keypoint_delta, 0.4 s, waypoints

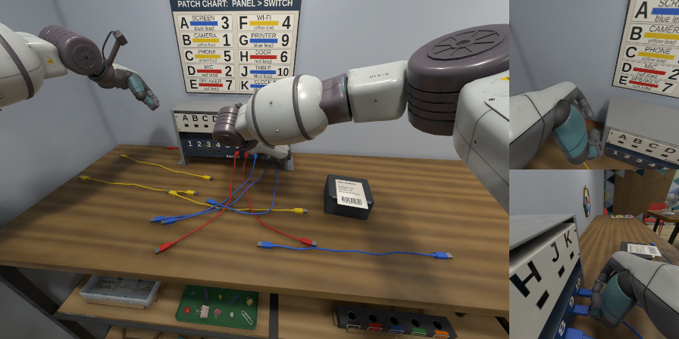R 76 389 638, 12 84 53, 98 0 -21, 0, tips 24 47 133, 28 64 135, 9 55 80. L -324 206 691, 51 83 24, 42 1 -91, 14, tips 24 -34 133, 26 -82 135, 9 -54 93. Base. Head -5 34. Camera 460, 0 56 83, 100 0 0

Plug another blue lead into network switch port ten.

R500500499502500501501500500t500499498i499505498m500500508 L500502502498500505502500496t500500500i499500499m500500499 B500500500 E500500
